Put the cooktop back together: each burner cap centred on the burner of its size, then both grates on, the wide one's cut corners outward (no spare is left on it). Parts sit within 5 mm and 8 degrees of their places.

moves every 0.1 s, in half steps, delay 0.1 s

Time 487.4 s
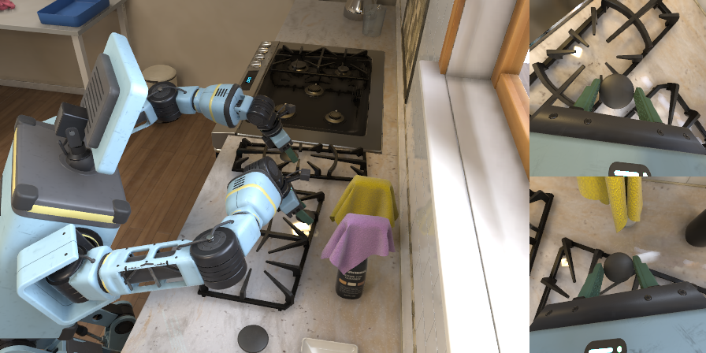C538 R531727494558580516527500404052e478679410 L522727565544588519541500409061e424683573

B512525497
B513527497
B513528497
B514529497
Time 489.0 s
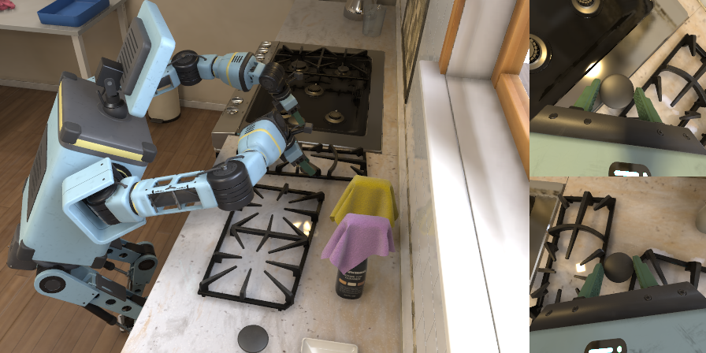C538 R537727550559580514523500403052e480679467 L532727621545588517537499407061e433683632

B520541495
B520541495
B519540496
B519540496
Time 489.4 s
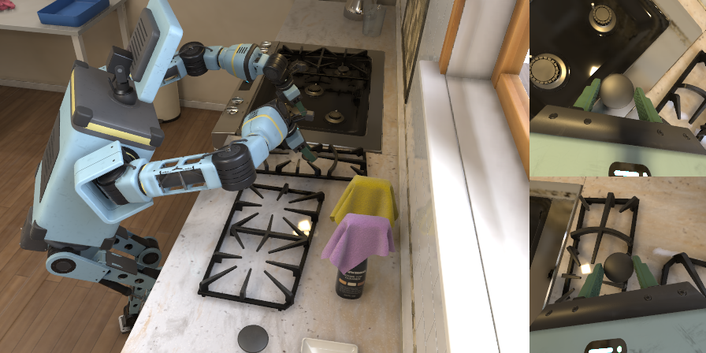C538 R539727567559580513521500402052e482679485 L535727638545588517536499407061e437683650

B519541496
B520541495
B520541495
B519540496
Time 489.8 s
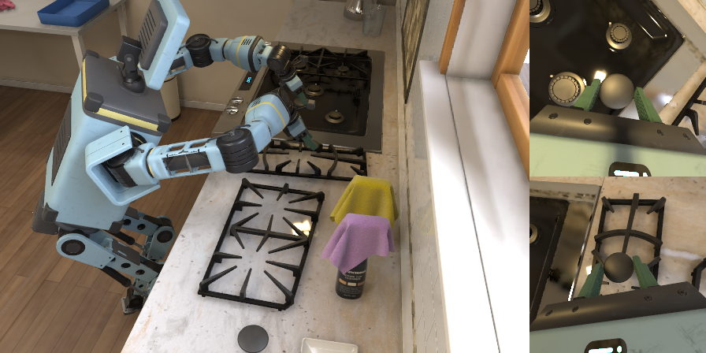C538 R542727584559580512520500402052e483679502 L539727655545588516535499406061e441683669

B519540496
B519539496
B519538496
B518537496
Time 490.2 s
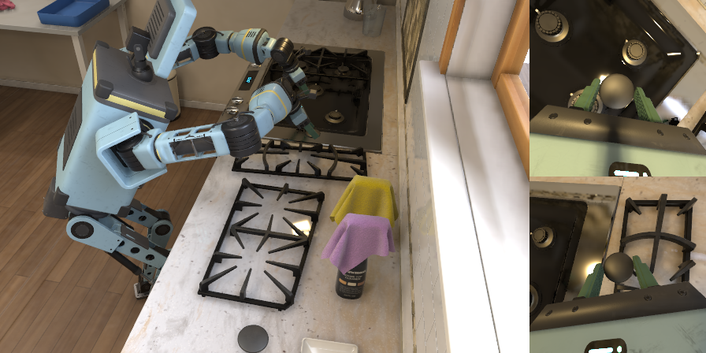C538 R545727601560580511519500402052e485679520 L542727672545588516533499406061e445683687

B517537496
B517536496
B517534496
B516533496
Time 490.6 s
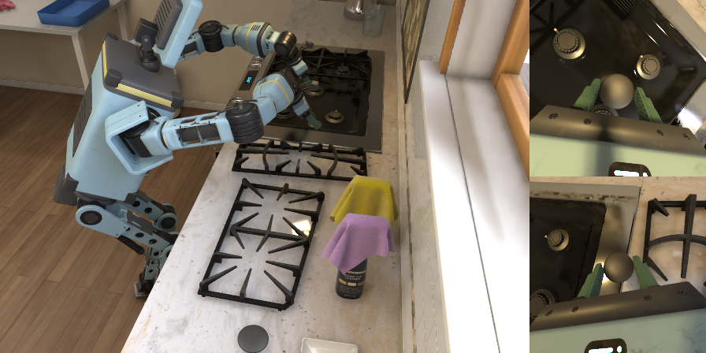C538 R547726616560580511518500402052e487679536 L546727687546588515532499405061e448683703

B515532496
B515531497
B514530497
B513528497
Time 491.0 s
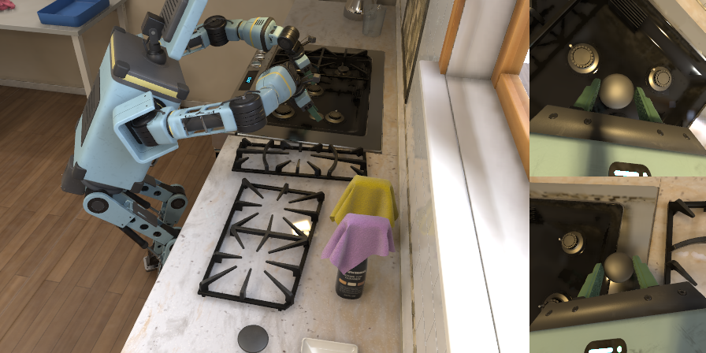C538 R550727629560580510517500401052e489679550 L549727700546588515531499405061e452683718

B513527497
B512525497
B511523497
B510522498
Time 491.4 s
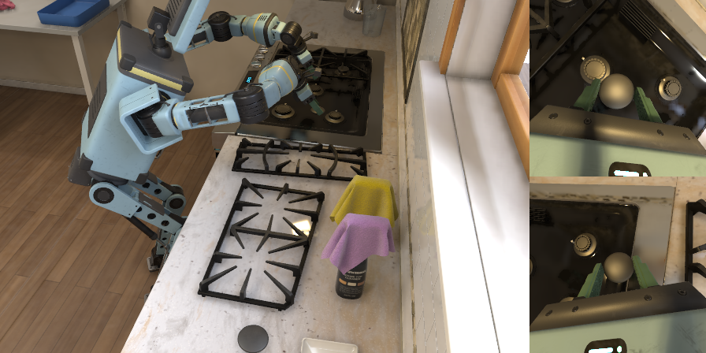C538 R552727640560580509516500401052e490679562 L552728711546588514530499405061e455683730

B510521498
B509518498
B508516498
B507515498
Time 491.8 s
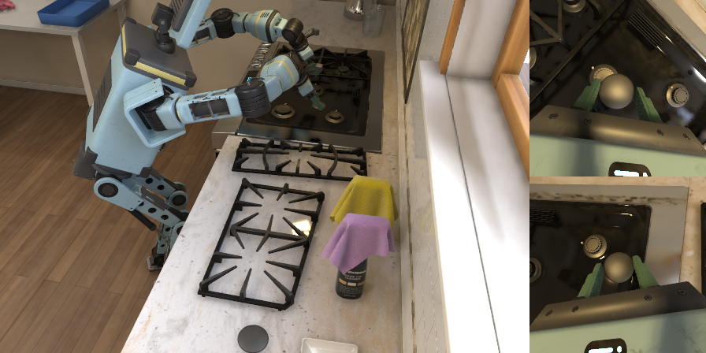C538 R554727648560580509515500401052e492679571 L554728720546588514530499405061e458683739

B506513498
B505511499
B504509500
B504507499
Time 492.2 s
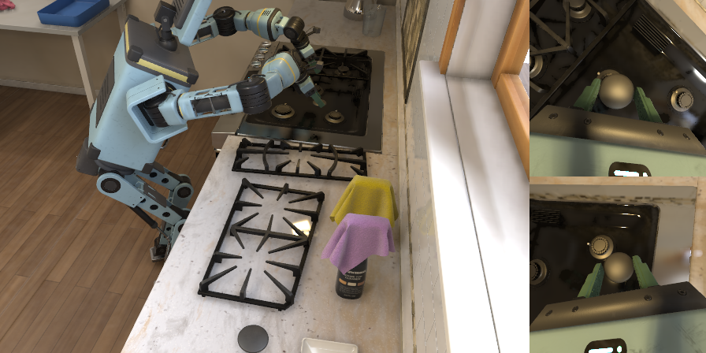C538 R555727653560580509515500401052e492679576 L556727725546588514529499404061e459683745

B503505499
hold
hold
hold
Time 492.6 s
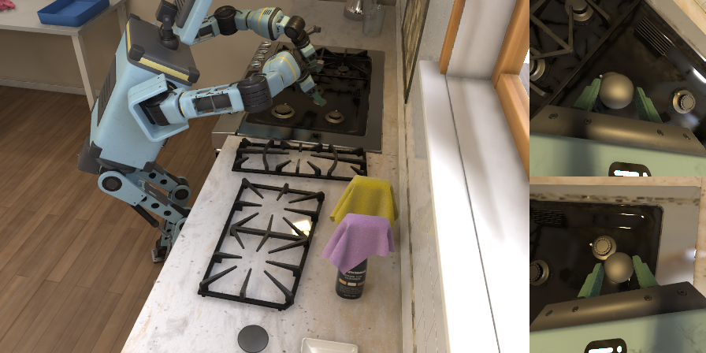C538 R556727655560580509515500401052e493679579 L556728726546588514529499404061e460683747

hold
hold
R516500512500496500500 L507516507
R534500526500492500500 L512530513500498500500
